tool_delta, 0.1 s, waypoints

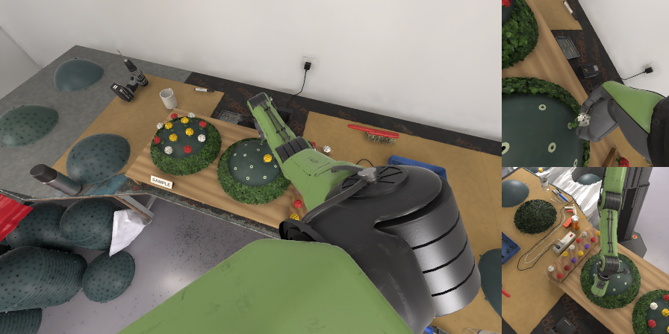R 53 724 582, 20 93 -31, -1 31 95, 24, tips 15 28 124, 24 65 125, 6 67 125, -10 40 64. Head -33 60. Camera 940, 0 87 50, 100 0 0

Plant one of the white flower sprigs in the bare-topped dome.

R503499508500500500498t500502500i500499500m501500500r500500500 E501500
